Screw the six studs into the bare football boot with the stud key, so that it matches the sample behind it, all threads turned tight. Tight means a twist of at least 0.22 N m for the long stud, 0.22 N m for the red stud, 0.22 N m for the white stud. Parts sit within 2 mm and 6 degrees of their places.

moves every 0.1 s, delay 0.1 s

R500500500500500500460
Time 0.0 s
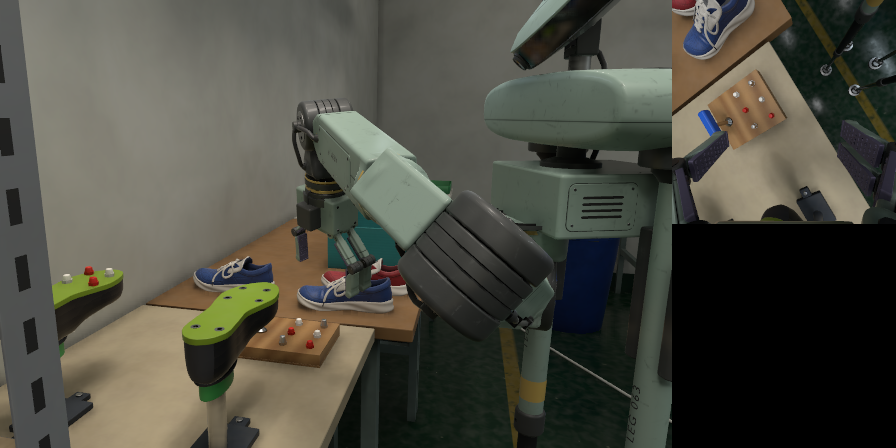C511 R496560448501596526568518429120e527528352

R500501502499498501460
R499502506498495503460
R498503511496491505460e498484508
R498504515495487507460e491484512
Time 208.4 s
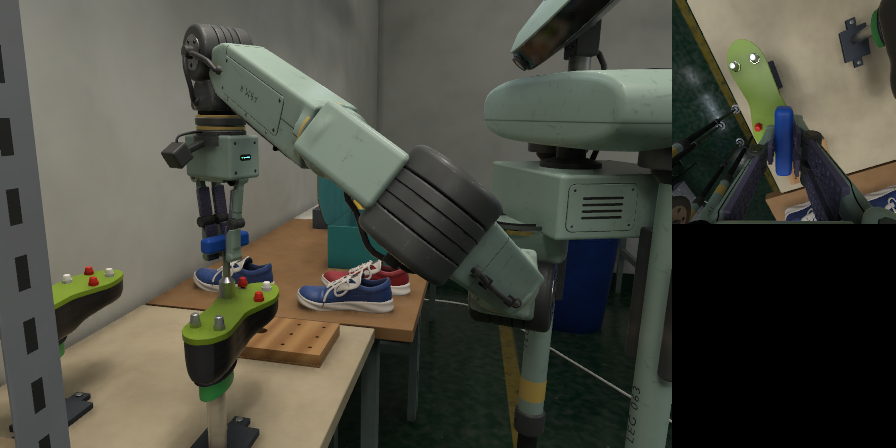C511 R462541418500600500424500565017e519519360

R500500500500554500500e500500500
R500500500500554500500e501499500
R500500500500553500500e500500500
R500500500500554500500e500500500
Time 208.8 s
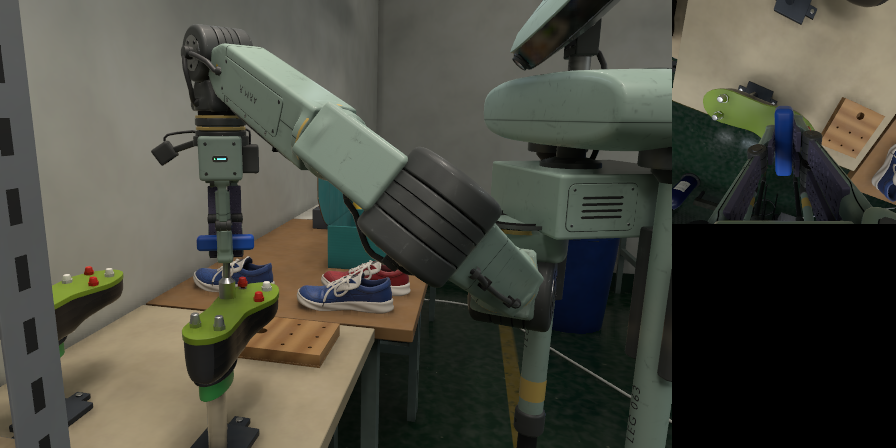C511 R462541418500600500494500600017e519519360

R500500500500555500500e500500500
R500500500500555500500e500500500
R500500500500555500500e500500500
R499500500500555500500e500500500
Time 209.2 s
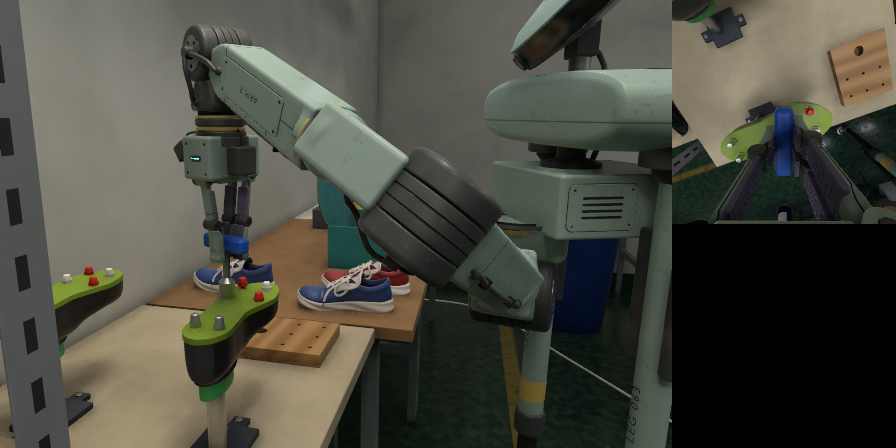C511 R462541418500600500567500574017e519520360

R500500500500554500500e500500500
R500500500500554500500e500500500
R500500500500555500500e500500500
R500500500500553500500e500501500
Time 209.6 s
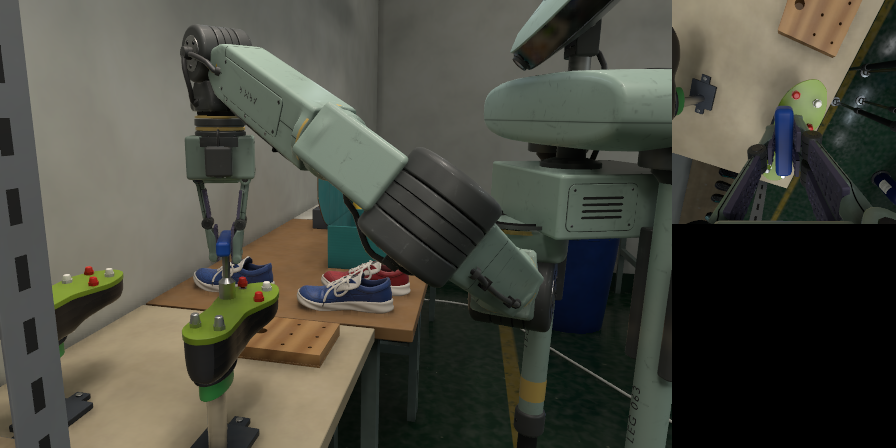C511 R462541418500600500600500502017e519520360

R500500500500555500500e500500500
R500500500500555500500e500500500
R500500500500554500500e500500500
R500500500500555500500e500500500
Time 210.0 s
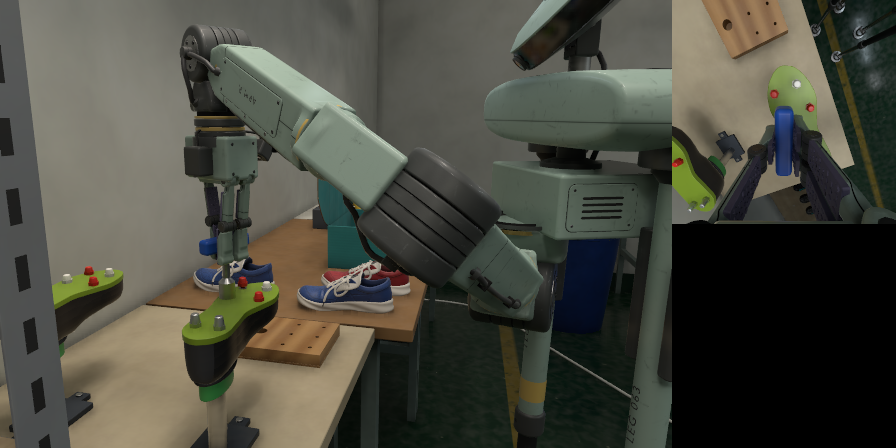C511 R462541418500600500572500431017e519520360

R500500500500554500500e500500500
R500500500500551500500e498502500
R500500500500539500500
R500500501500524500500e499501500
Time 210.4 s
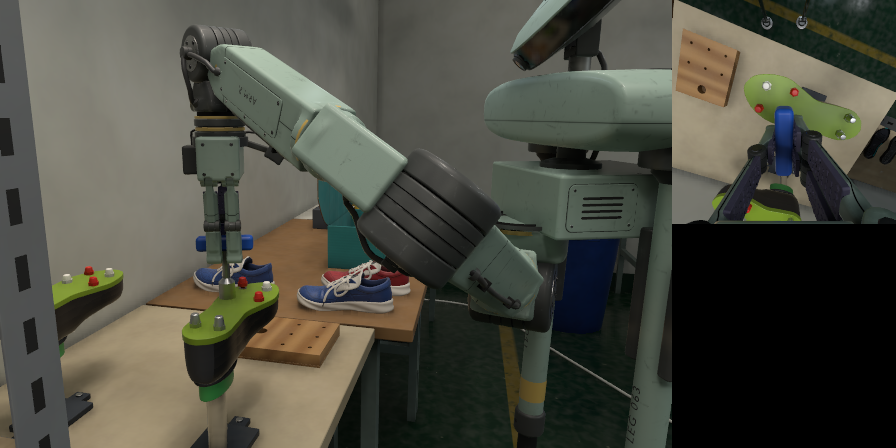C511 R462541418500600500502500400017e519520360

R500500501500511500500
hold
R500500500
R500500500500500500500
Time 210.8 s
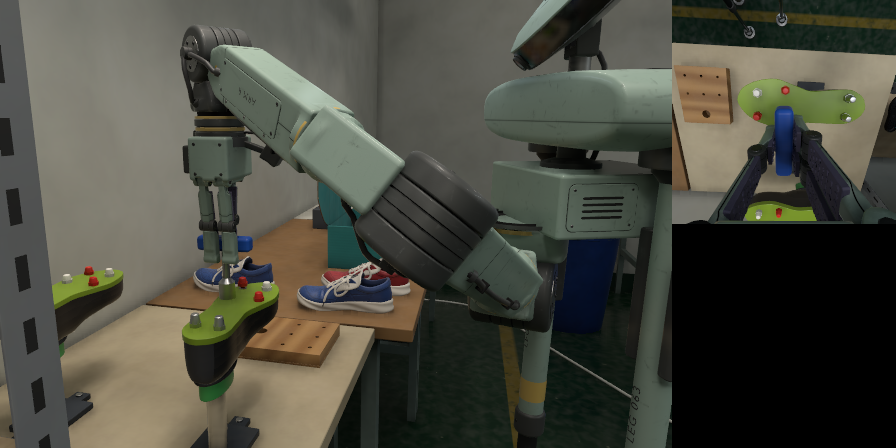C511 R462541418500600500480500402017e519520360

hold
R500497500500495500500
R500495500500488500500
R500495500500471500500e512483503
R500498500500455500500e518477504
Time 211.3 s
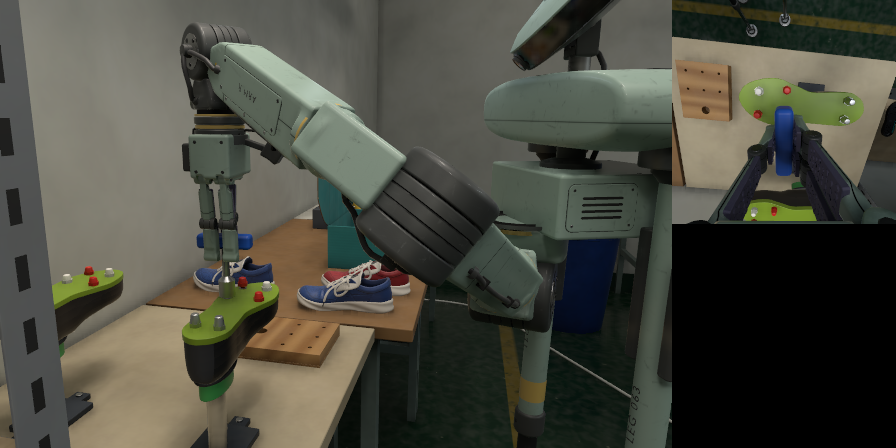C511 R462540418500600500488500401017e519519360

R500499500501447500500
R500499500501446501500e511487502
R500499500500446501500e503496500
R500500500500446500500e501499500
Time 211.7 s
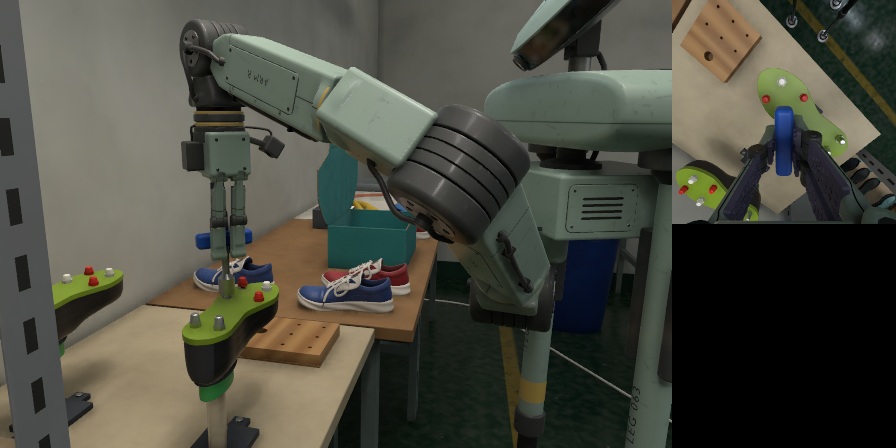C511 R462540418500600500557500418017e526511362

R500500500501445500500e500500500
R500500500500446500500e499502499
R500500500500446500500e498503499
R500500500500445500500e499501500
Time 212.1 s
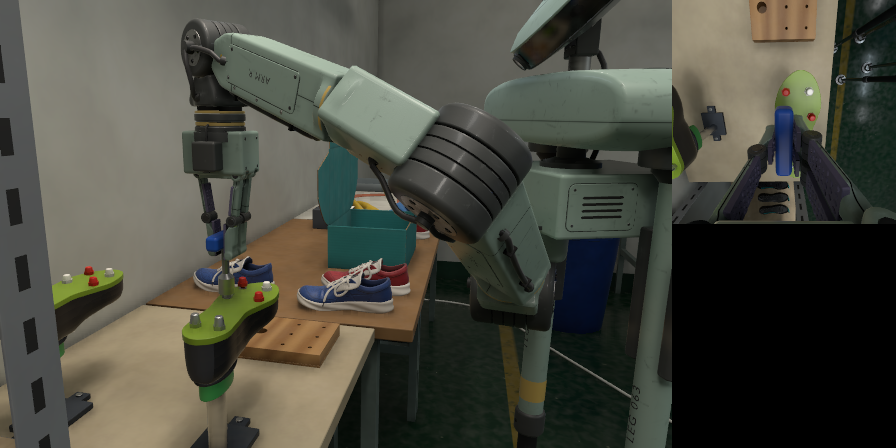C511 R462540418500600500598500483017e526511362

R500499500500446500500e501499500
R500499500500445500500e502498501
R500500500501446500500e502498501
R500500500501446500500e502499500
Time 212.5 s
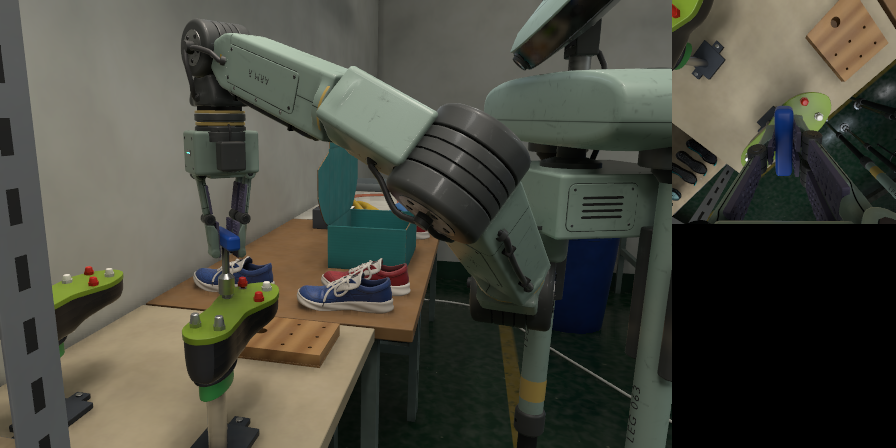C511 R462540418500600500580500560017e526510362

R500499499500446500500e499501499
R500500500500445500500e498502499
R500500500500444500500e499501500
R500500500500445500500e500500500
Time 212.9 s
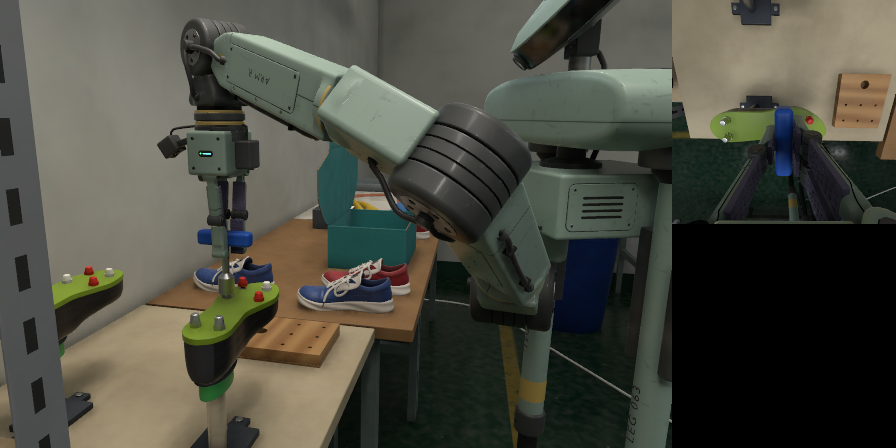C511 R462540418500600500513500599017e526511362

R500499500500445500500e499501500
R500499500500446500500e498502499
R500500500500444500500e502498501
R500500500500446500500e502497501
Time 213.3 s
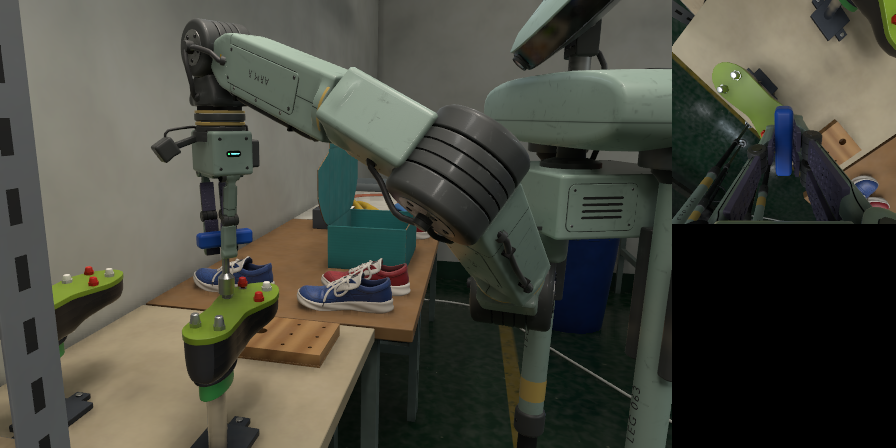C511 R462539418500600500437500578017e525511362

R501499500500446500500e500500500
R500499500501445500500e503497501
R500500500501444500500e503497501
R500500500500449500500e505493502
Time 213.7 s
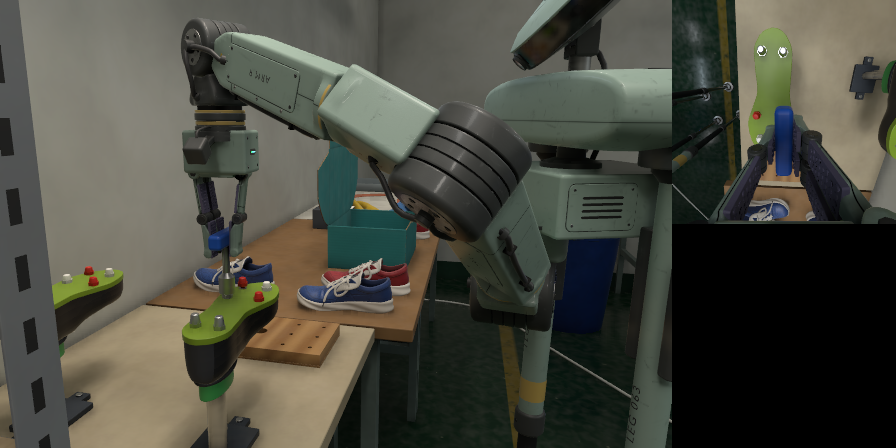C511 R462539418500600500400500508017e526510362

R500503501500468500500
R500505500
R500504500
hold
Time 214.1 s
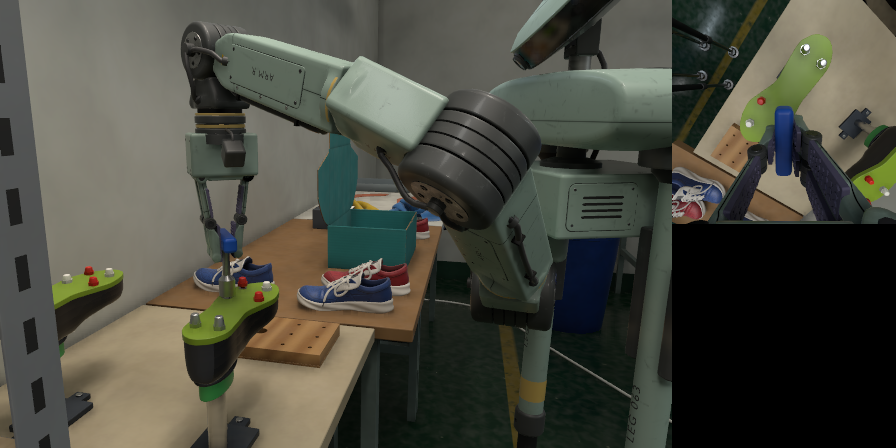C511 R462540418500600500408500461017e528508363

hold
hold
R500500500500522500500
R500500500500544500500
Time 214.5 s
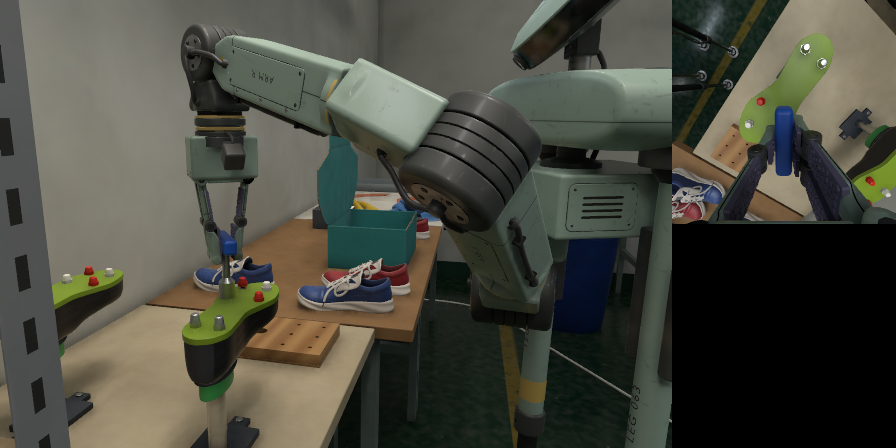C511 R462541418500600500407500464017e528508363

R500500500500552500500e480526494
R500500500500553500500
R500500500500554500500e487518497
R500500500500553500500e495507499
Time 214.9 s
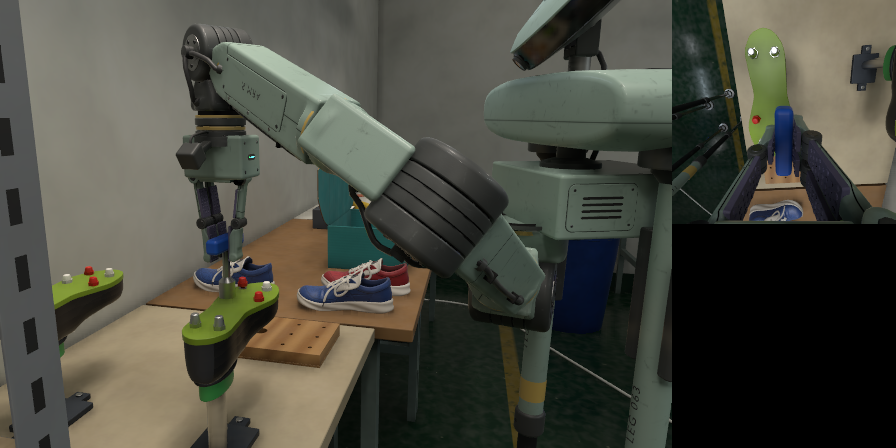C511 R462541418500600500408500540017e521518360

R500500500500553500500e499501500
R500500500500554500500e500500500
R500500500500555500500e500500500
R500500500500555500500e500500500
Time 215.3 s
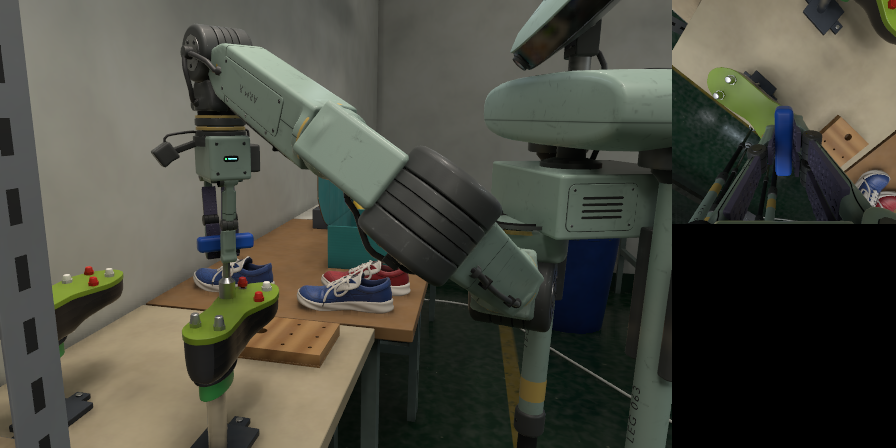C511 R462541418500600500463500593017e519519360

R500500500500554500500e500500500
R500500500500554500500e500500500
R500500500500554500500e501499500
R500500500500555500500e500500500
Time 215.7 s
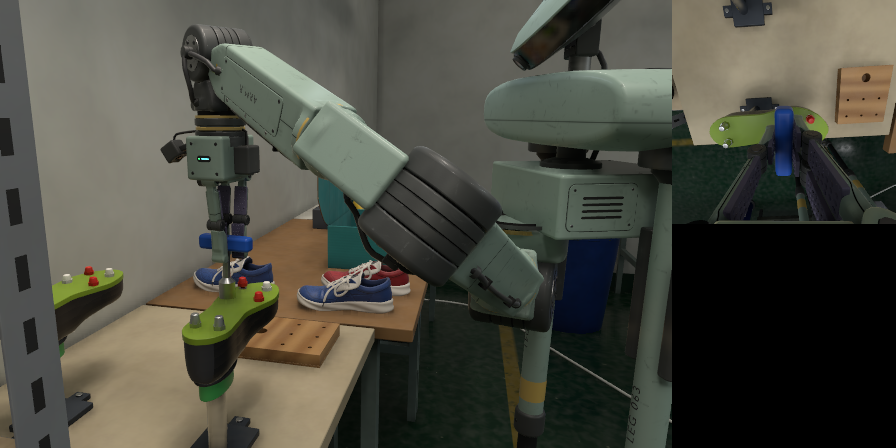C511 R462541418500600500540500592017e519519360

R500500500500555500500e500501500
R500500500500554500500e500500500
R500500500500554500500e500499500
R500500500500555500500e500500500
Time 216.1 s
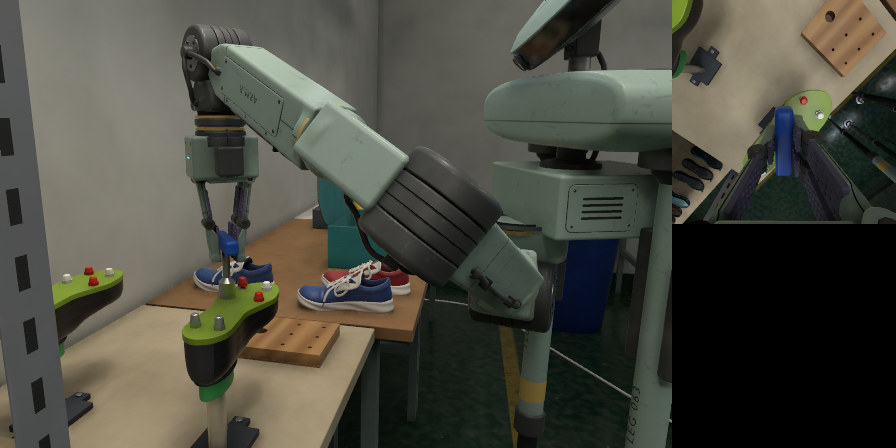C511 R462541418500600500594500534017e519520360

R500500500500553500500e500500500
R500500500500554500500e500500500
R500500500500554500500e500500500
R500500500500553500500e501499500
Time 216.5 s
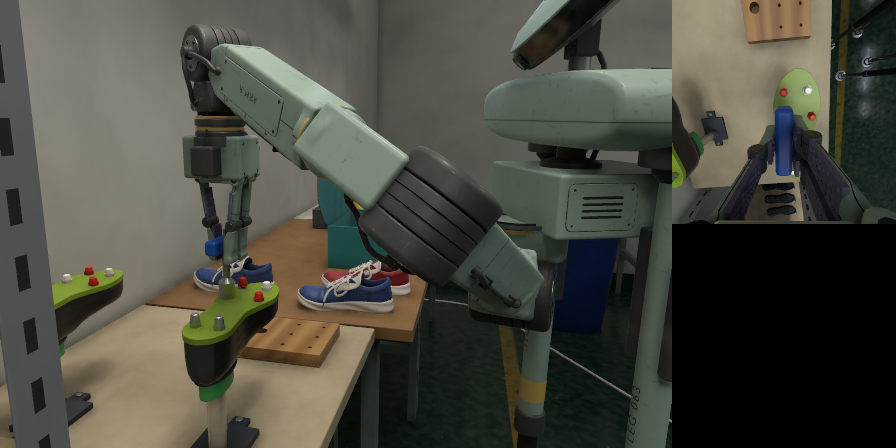C511 R462541418500600500591500458017e519519360

R500500500500546500500e498502500
R500500500500538500500e501498500
R500500500500530500500e501499500
R500500500500525500500
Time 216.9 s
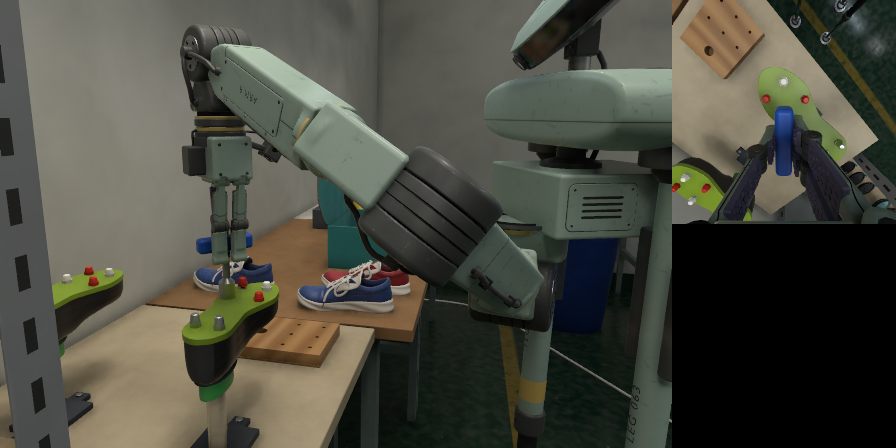C511 R462541418500600500548500412017e519519360

R500500501500520500500
R500500500500515500500e500500500
R500500500500509500500
hold
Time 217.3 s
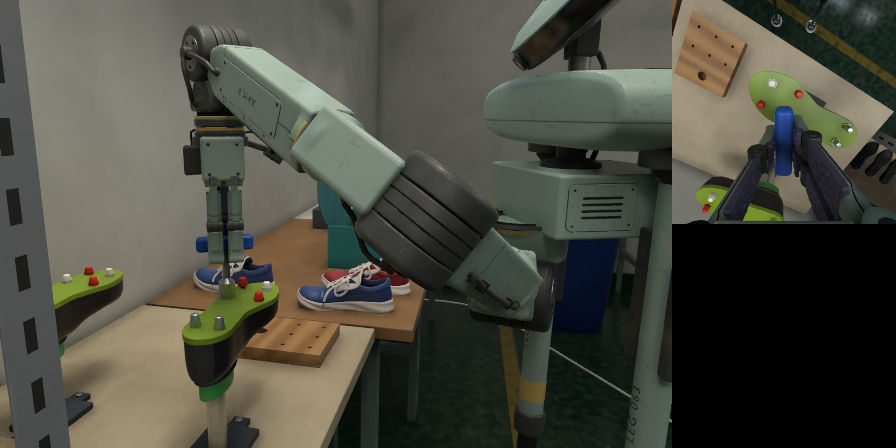C511 R462541418500600500525500403017e519520360

R500500500500502500500
hold
hold
R500497500500497500500
R500494500500489500500
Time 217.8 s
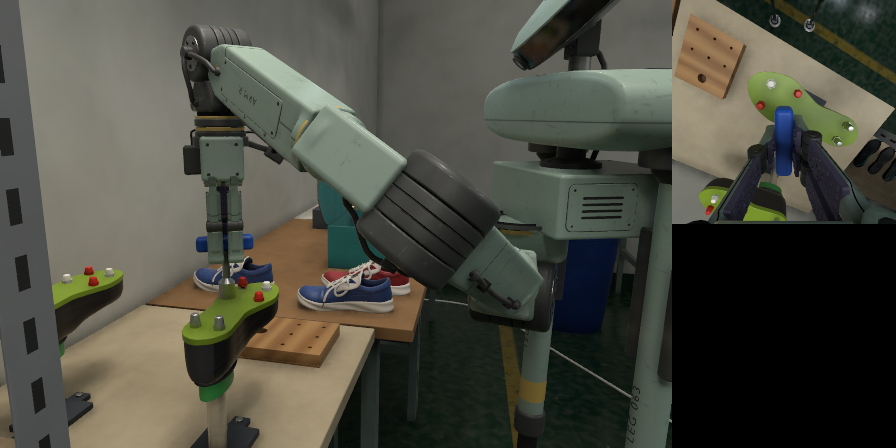C511 R462541418500600500524500403017e519520360

R500493500500470500500
R500493500500453501500e519473506
R500497500500445500500e520473506
R500498500500443500500e511485504
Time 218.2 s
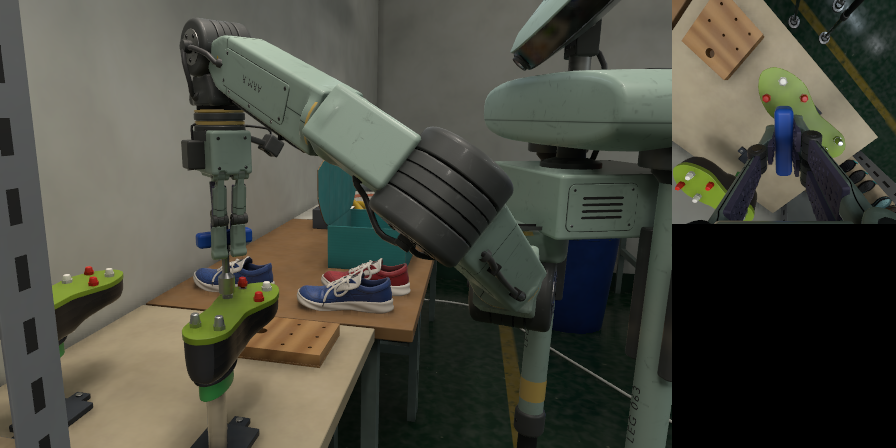C511 R462539418500600500560500420017e523514361

R500498500500443500500e502497501
R500498500500444500500e499501500
R500498500501443500500e501498501
R500497500500445500500e501498501
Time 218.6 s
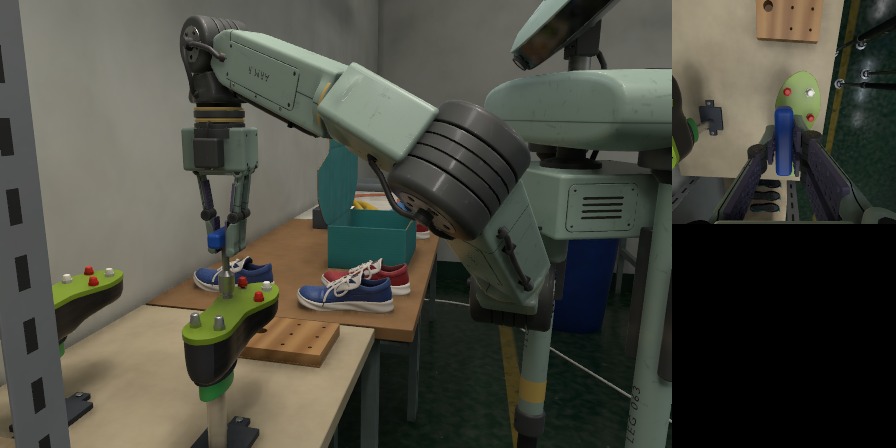C511 R462538418500600500600500491017e526510363

R500496500500461500500
R500494501500477500500e498500501
R502495505500484500500e494504501
R504497511500485500500e494502502
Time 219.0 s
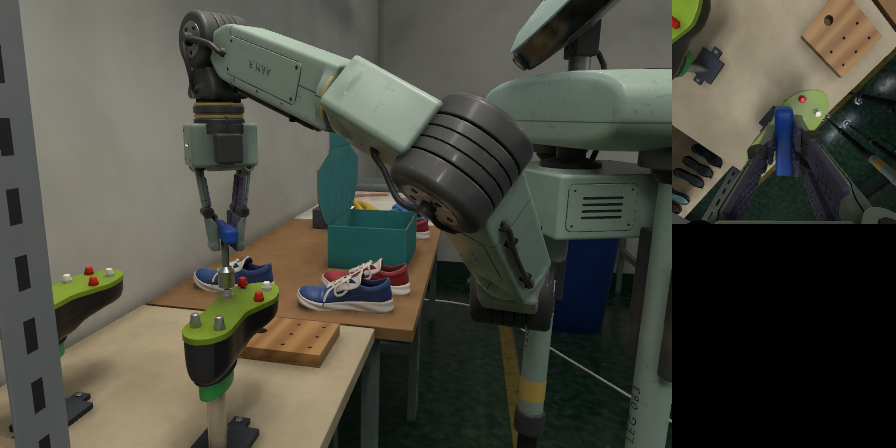C511 R462537418500600500588500548017e526509363

R506499517500486500500e493500504
R507499520500486500500e491500505
R506501518500486500500e493499505
R505502514500486500500e493501504
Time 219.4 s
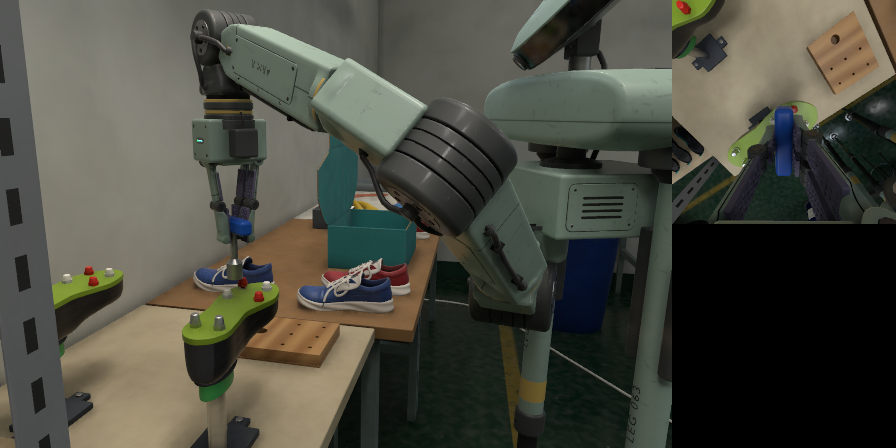C511 R464536424500600500575500566017e523509365

R503504508500486500500e493506500
R501505503501483500500e498504499
R500505500501469500500e503499499
R500503500500453500500e505496500
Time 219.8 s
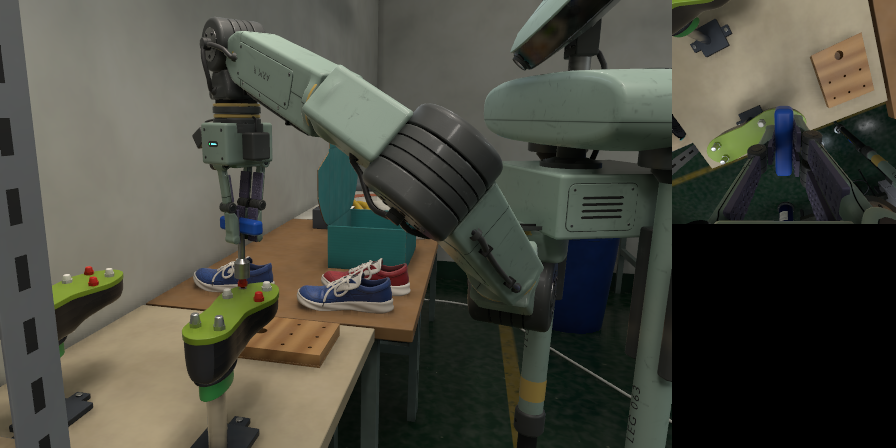C511 R465538428500600500559500581017e521511365

R500501500500445500500e501499500
R500501499500444500500e499502499
R500501499500444500500e498502499
R500501500500443500500e499501500
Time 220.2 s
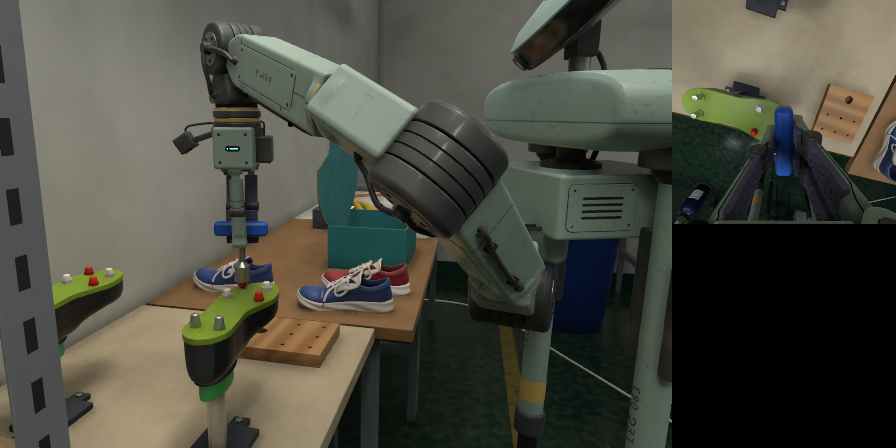C511 R465539428500600500488500599017e522510365

R500500501500443500500e502498501
R500500500500447500500e502498501
R500502500500467500500
R500505500500486500500
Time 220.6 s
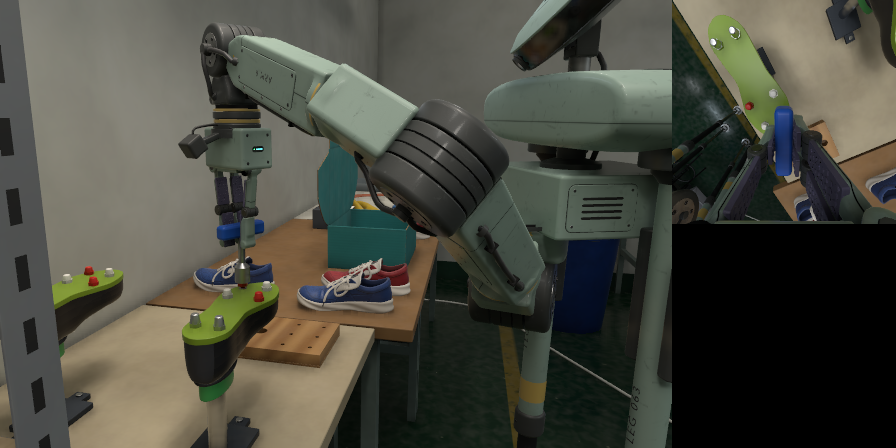C511 R466539428500600500420500559017e522510365

R500504500
hold
hold
R500500500500523500500e488515496
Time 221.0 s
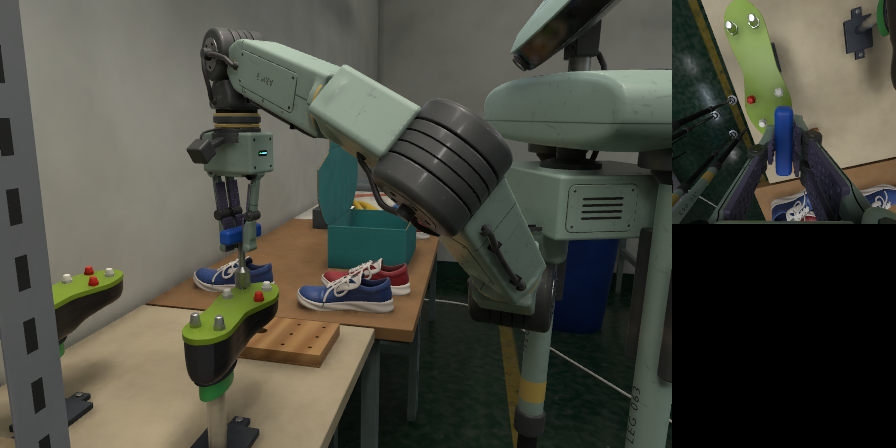C511 R465540428500600500413500549017e522510365

R500500500500546500500
R500501500500556500500
R500501500500556500500e488516499
R500501500500558500500e496506500
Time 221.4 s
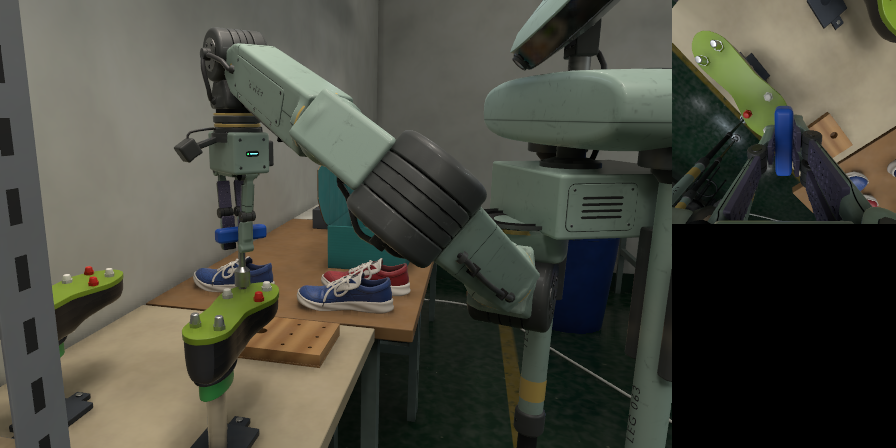C511 R466540428500600500449500586017e516518364

R500500500500557500500e499501500
R500500500500556500500e499501500
R500500500500556500500e500499500
R500500500500556500500e501498500
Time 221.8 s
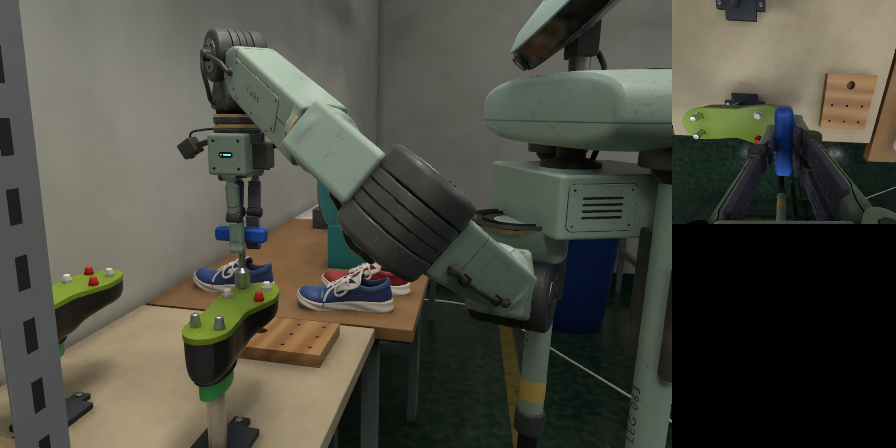C511 R466541428500600500531500595017e515519363

R500500500500557500500e500500500
R500500500500557500500e499501500
R500500500500556500500e501499500
R500500500500556500500e502498500
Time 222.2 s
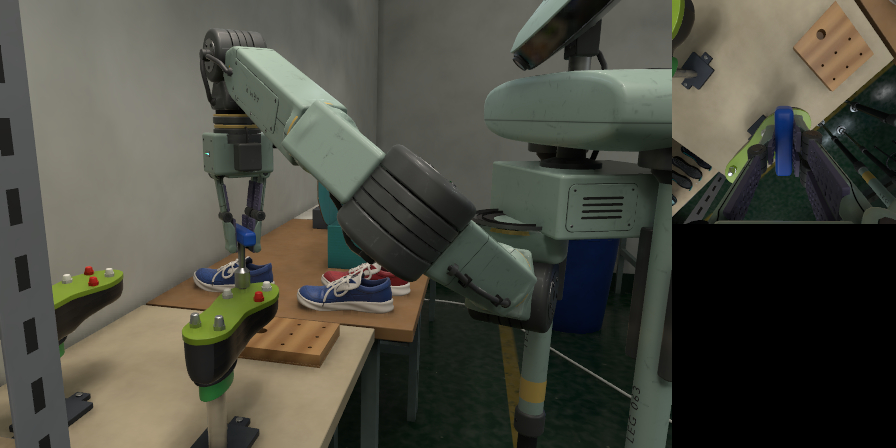C511 R466541428500600500591500541017e515519363

R500500500500557500500e500500500
R500500500500557500500e499501500
R500500500500557500500e501499500
R500500500500557500500e498503500
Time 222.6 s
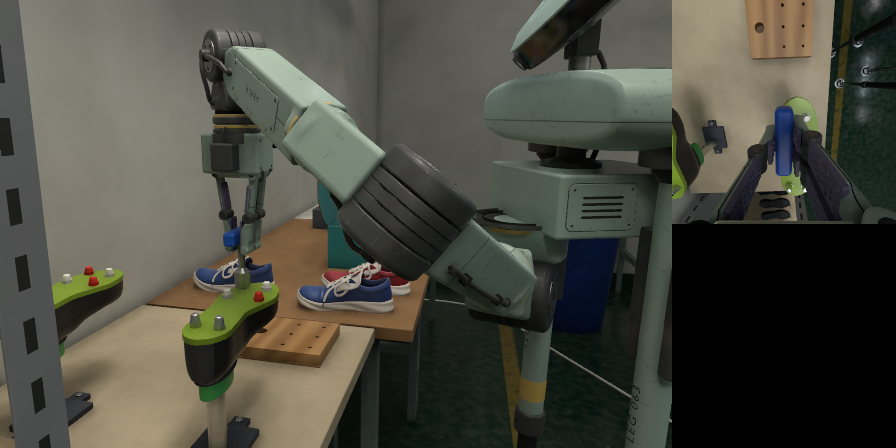C511 R465541428500600500592500462017e515519363

R500500500500557500500e496504500
R500500500500557500500e499501500
R500500500500554500500e501499500
R500500500500541500500e503497500
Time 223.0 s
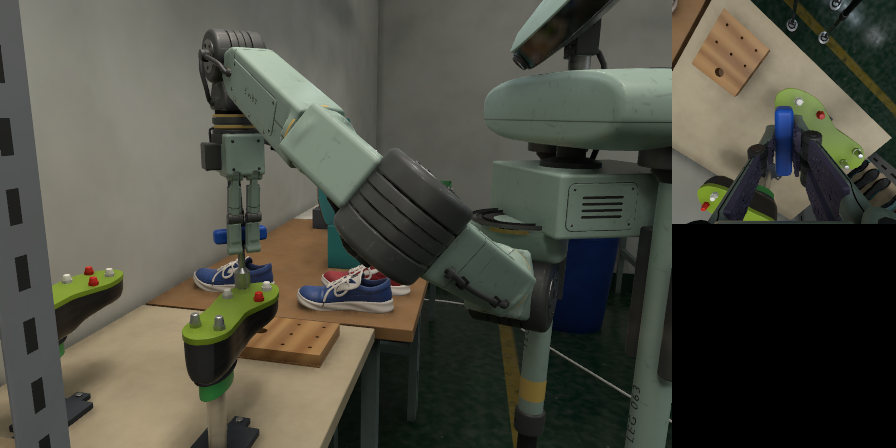C511 R465541428500600501534500406017e514520363

R500500500500524500500
R500497500500506500500
R500495500500492500500
R500495500500471500500
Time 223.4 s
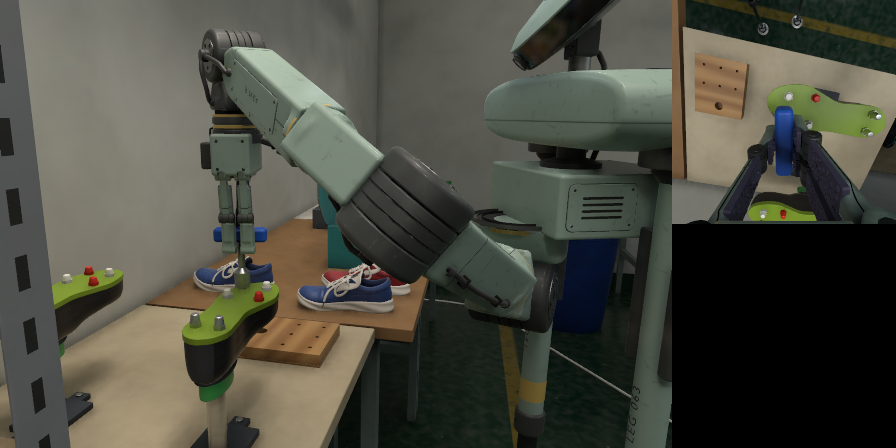C511 R465540428500600501496501400017e514520363

R500498500500453500500
R500499500500445500500
R500500500500444500500e511487502
R500500500500443501500e503497500
